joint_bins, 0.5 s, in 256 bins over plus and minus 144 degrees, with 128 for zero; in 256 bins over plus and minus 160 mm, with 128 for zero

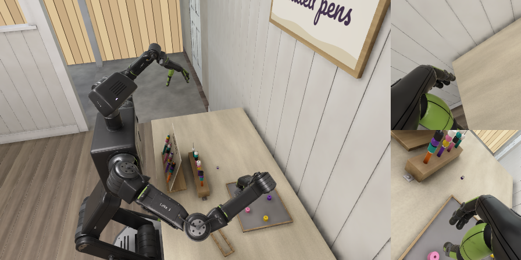R joints 60 37 -43 71 -85 96 107, 519 -220 89, 0 1 -100, -16 99 1, 30, tips 15 24 124, 24 69 125, 6 69 125, -10 41 66, -22 39 60. L joints 89 93 -44 116 -88 98 -151, 339 432 347, 0 0 -100, -99 -10 0, 96, tips 15 12 123, 21 -106 124, 4 -106 125, -13 -107 122, -28 -104 102. Torso joints 417. Base. Camera 205 -893 1035, 13 78 -62, 98 -20 -5

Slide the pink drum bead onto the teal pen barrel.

127 127 127 121 127 127 120 81 128 128 128 128 128 128 128 128 128 128 128 128 128 128 128 128 128 128 128 128 128 128 255 128 128 128 128 128 128 128 128 128 128 128 128 128 128 128 128 128 128 128
